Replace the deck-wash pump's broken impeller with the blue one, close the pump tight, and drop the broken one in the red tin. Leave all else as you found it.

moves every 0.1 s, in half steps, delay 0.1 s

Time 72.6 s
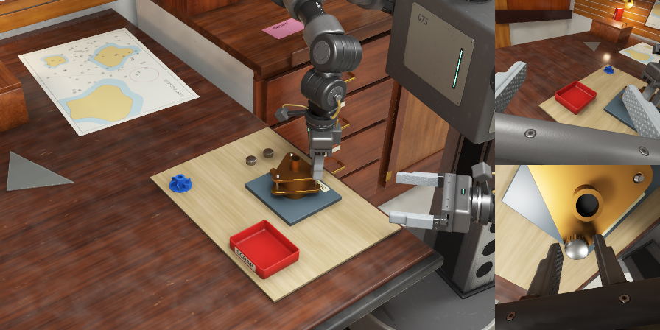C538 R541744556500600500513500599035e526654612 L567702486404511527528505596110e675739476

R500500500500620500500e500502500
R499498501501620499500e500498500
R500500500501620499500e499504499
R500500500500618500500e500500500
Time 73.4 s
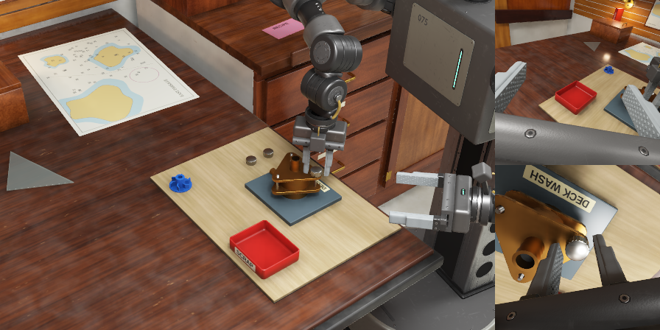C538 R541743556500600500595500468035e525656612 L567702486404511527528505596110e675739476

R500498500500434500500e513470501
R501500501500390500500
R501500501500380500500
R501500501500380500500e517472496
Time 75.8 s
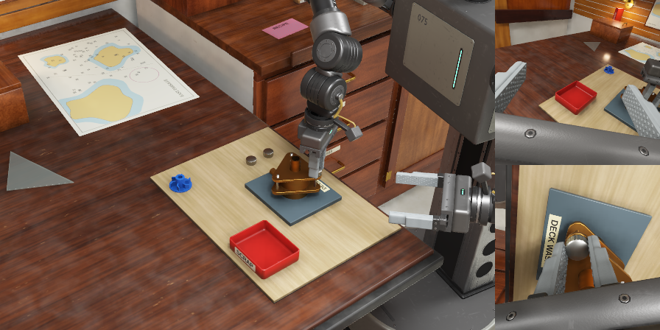C538 R541743555500600500466500406025e535640610 L567702486404511527528505596110e675739476

R501500501500388500500
R501500501500430500500
R501500501500474500500
hold
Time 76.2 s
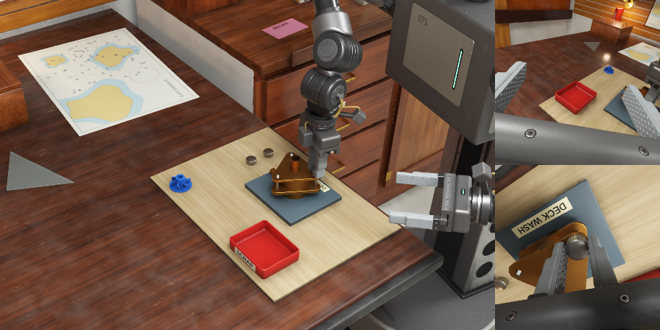C538 R541743555500600500538500407025e538638609 L567702486404511527528505596110e675739476

hold
R501500501499550499510
R501500501499598499500
R501500501500618500500
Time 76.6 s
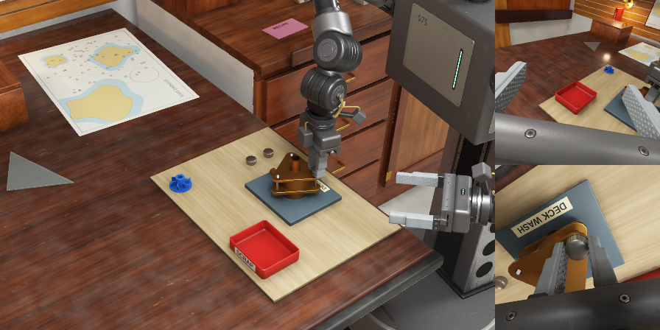C538 R541743555500600500527500404026e537639610 L567702486404511527528505596110e675739476

R497500500500620500500
R500500500500620500500
R500500500500620500500
R500500500500618500500
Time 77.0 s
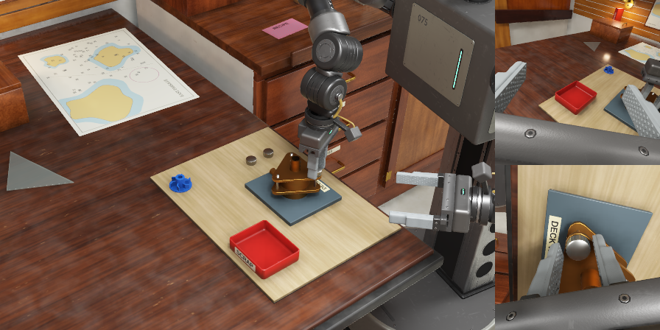C538 R541743556500600500443500418035e531645611 L567702486404511527528505596110e675739476

R500500500500618500500
R500500500500618500500
R500500500500620500500
R500500500500618500500
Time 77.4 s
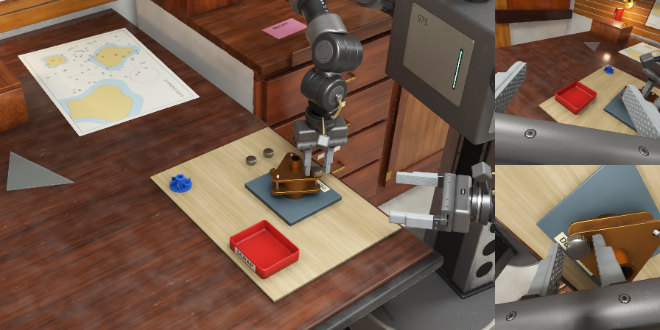C538 R541743556500600500400500493035e527651612 L567702486404511527528505596110e675739476

R500500500500618500500e493516499
R500500500500618500500e499500501
R501500501500618500500e499498501
R501500501500620500500e500498500
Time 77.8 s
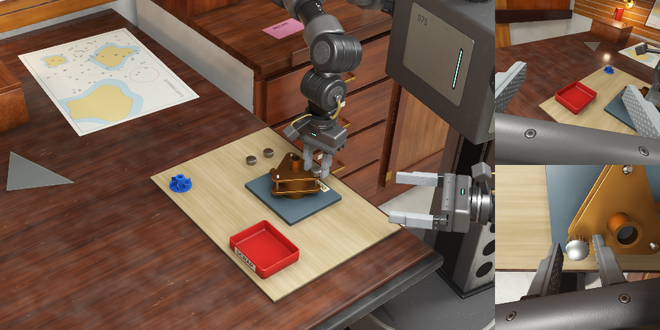C538 R541743555500600500431500572035e526654612 L567702486404511527528505596110e675739476

R500500500500618500500e499500501
R500500500501620499500e501498501
R500500500500620497500e499502501
R500498500500616500500e500500500
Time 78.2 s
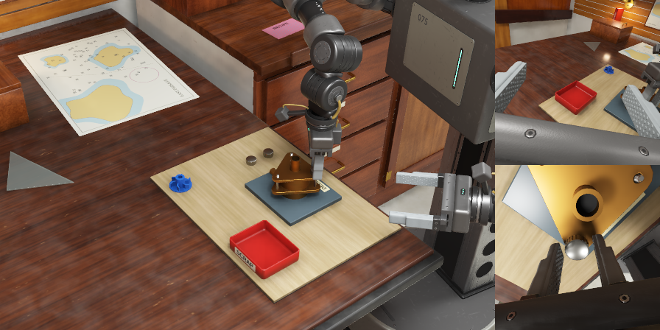C538 R541743556500600500514500599035e526654612 L567702486404511527528505596110e675739476

R499498501500618500500e500500500
R501500501500618500500e500500500
R500500500500620500500e500500500
R500500500501618499500e501498499
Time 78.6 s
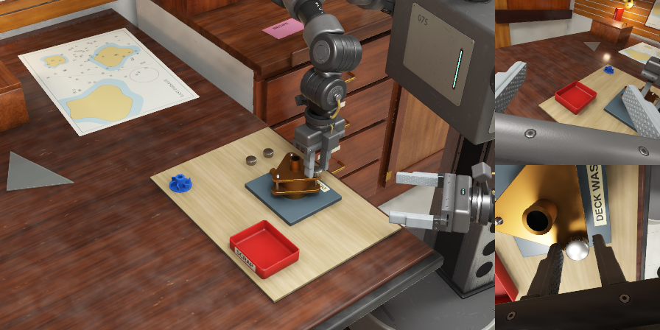C538 R541743556500600500585500553035e525654612 L567702486404511527528505596110e675739476

R500500500501620499500e500502500
R500500500500620500500e500500500
R500500500500602500481
R501500501500520500500
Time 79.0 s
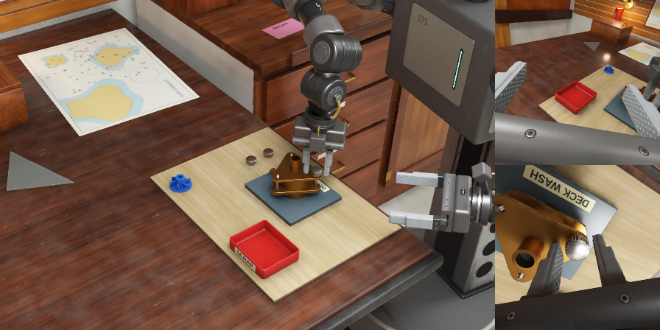C538 R541743555500600500595500468035e526654612 L567702486404511527528505596110e675739476

R500500503500432500500e507482501
R499498501500390500500
R500498500500380500500
R500498500500380500500e517470499
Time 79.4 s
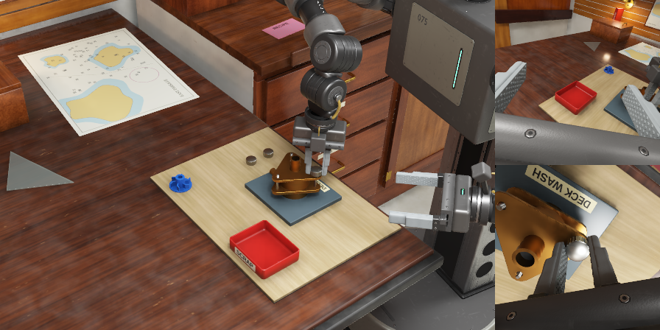C538 R541743556500600500600500493025e527652612 L567702486404511527528505596110e675739476

R500498500500380500500
R500498500500382500500
R503498500500382500500e520470496
R503498500500382500500
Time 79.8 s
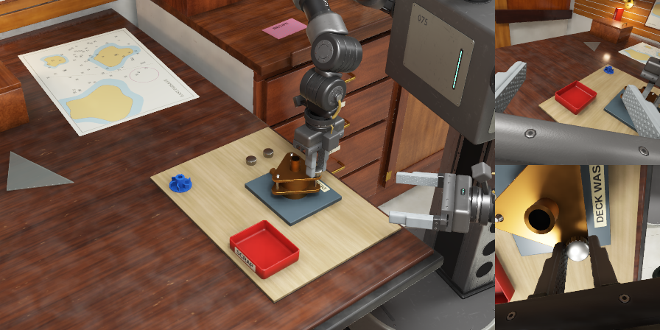C538 R541743556500600500568500573025e530647611 L567702486404511527528505596110e675739476

R501498501499380501500
R501498501499380501500
R501498501500380500500
R501498501500380500500e506494500
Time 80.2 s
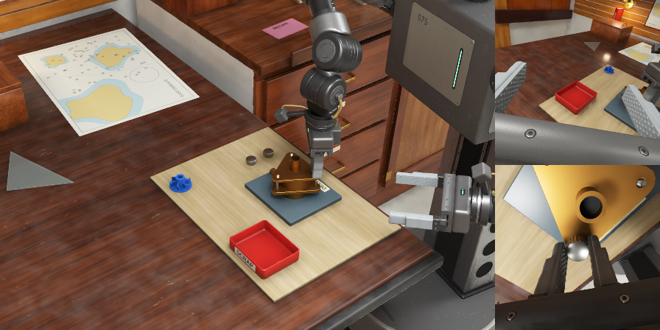C538 R541743555500600500487500599025e534641610 L567702486404511527528505596110e675739476

R501498501500380500500e499500501
R501498501500382500500e494504503
R501498501500382500500
R501498501500382500500e500498503
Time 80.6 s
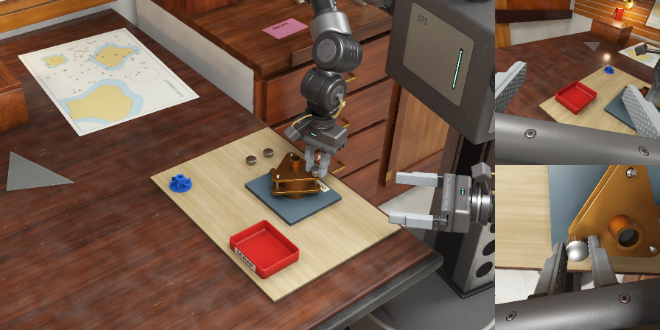C538 R541743555500600500415500552025e535640610 L567702486404511527528505596110e675739476

R500498503500382500500e494502503
R500498503500380500500
R500498503500382500500e499500501
R500498503500380500500e494506503
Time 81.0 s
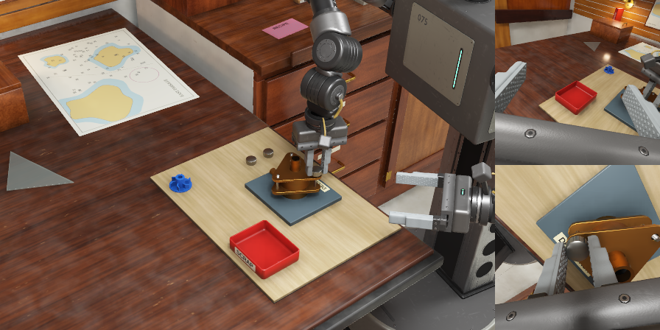C538 R541743555500600500406500467025e536640610 L567702486404511527528505596110e675739476

R500498503500382500500e499500501
R500498503500382500500e499500501
R500498503500382500500
R499498501500380500500
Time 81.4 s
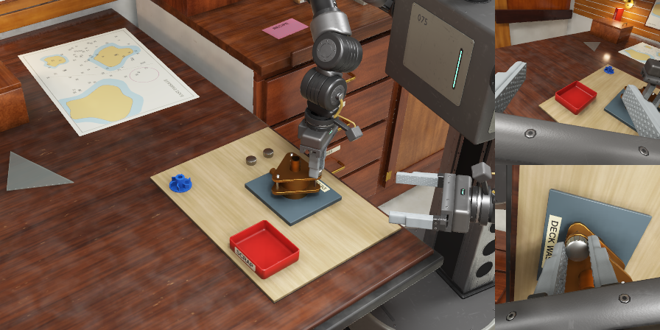C538 R541743555500600500465500406025e535640610 L567702486404511527528505596110e675739476

R499498501499396501510
R499498501499482501500
R500498500500570500500
R499498501500610500500
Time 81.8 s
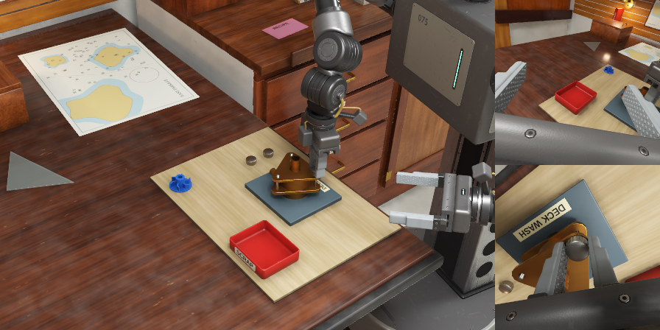C538 R541743555500600500524500403026e538638609 L567702486404511527528505596110e675739476

R499500501500618500500
R500500500500618500500
R501500499500618500500
R501500499500620500500
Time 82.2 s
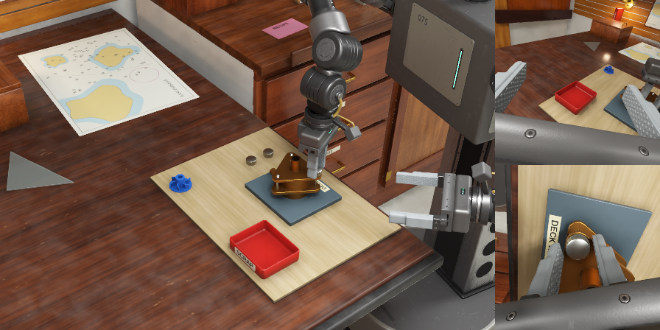C538 R541743556500600500443500418035e533643611 L567702486404511527528505596110e675739476

R500500500500620500500
R500500503500618500500
R499500501500618500500
R500500500500618500500
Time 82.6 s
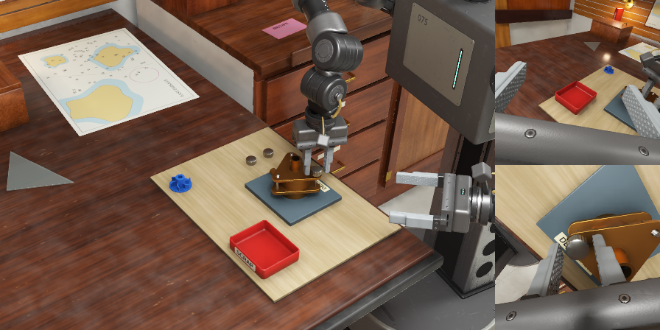C538 R541743556500600500400500493035e528649612 L567702486404511527528505596110e675739476

R500502500500618500500e489522501
R500500500500620500500e494512500
R500500500500618500500e499504499
R501500501501620499500e500500500
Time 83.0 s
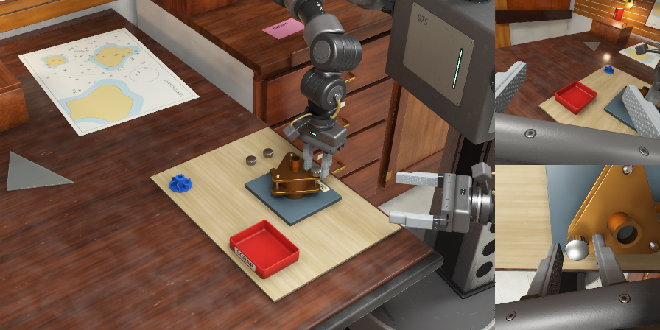C538 R541743555500600500431500572035e526654612 L567702486404511527528505596110e675739476

R501500501501618499500e500500500
R500500500500618500500e500500500
R500500500500618500500e500500500
R500500500500618500500e500500500
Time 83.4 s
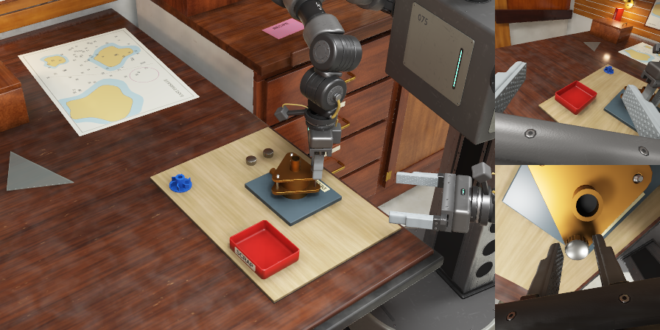C538 R541743555500600500513500599035e526654612 L567702486404511527528505596110e675739476

R500500500500618500500e500500500
R501500501501618499500e500500500
R501500501501618499500e500500500
R500500500500620500500e500500500
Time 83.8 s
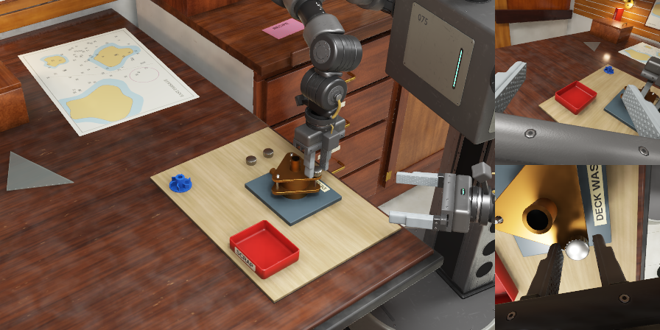C538 R541743555500600500585500553035e525654612 L567702486404511527528505596110e675739476

R500500500500618500500e500500500
R499500501500618500500
R499498501500612500500
R500500500500570500500e494510503
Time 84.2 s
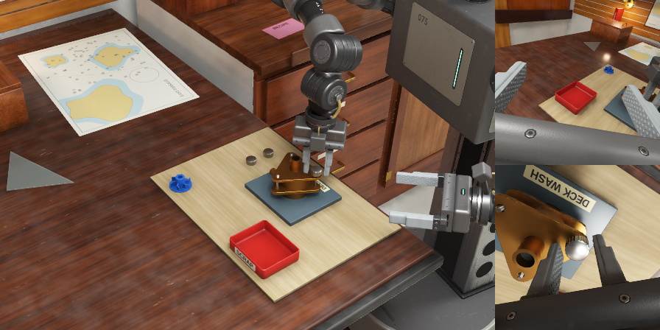C538 R541743556500600500595500468035e525655612 L567702486404511527528505596110e675739476

R500500500
hold
R500498500500500500500
R500500500500492500481
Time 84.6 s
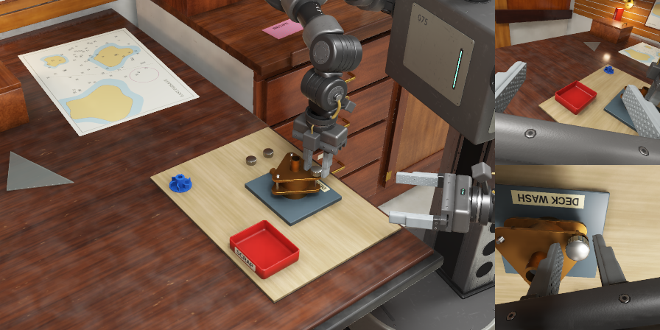C538 R541743556499600500580500440035e525656612 L567702486404511527528505596110e675739476

R500500500500450500500
R501500501500406500500
R500498500500386500500
R501498501500382500500e514470499
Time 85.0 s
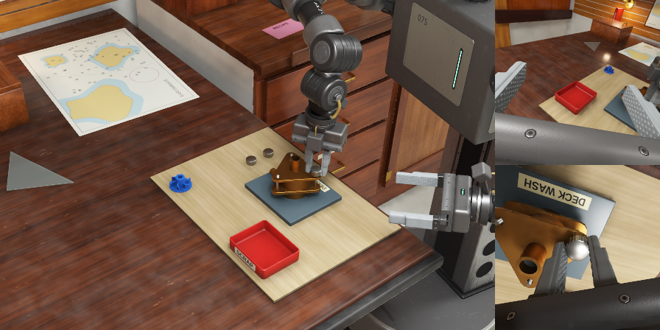C538 R541743555500600500596500472024e525655612 L567702486404511527528505596110e675739476

R501498501500382500500
R501498501500380500500
R501498501500382500500e518470498
R501498501500382500500
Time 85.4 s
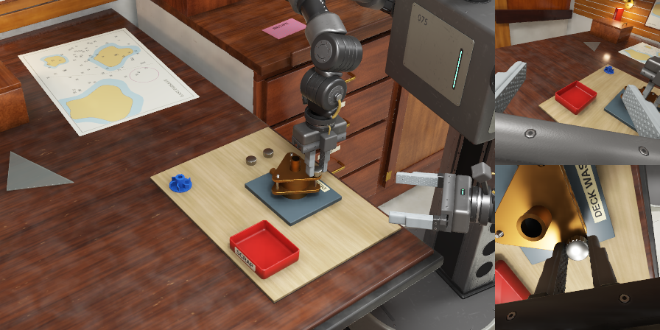C538 R541743555500600500583500556024e528649612 L567702486404511527528505596110e675739476

R501498501500382500500
R501498501500380500500
R501498501499380501500e522470496
R501498501499382501500
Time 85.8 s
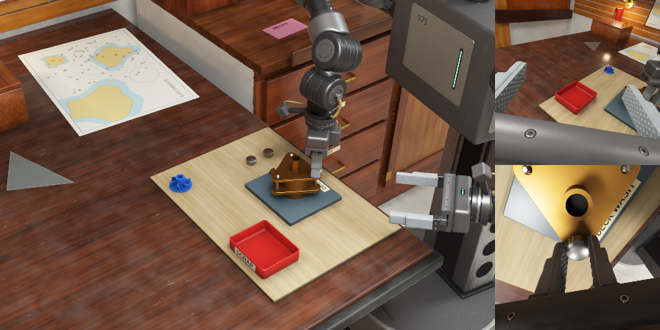C538 R541743555500600500508500600024e532644611 L567702486404511527528505596110e675739476

R501498501500382500500e510488498
R501498501500382500500
R501498501500380500500e501496501
R501498501500382500500e494506503
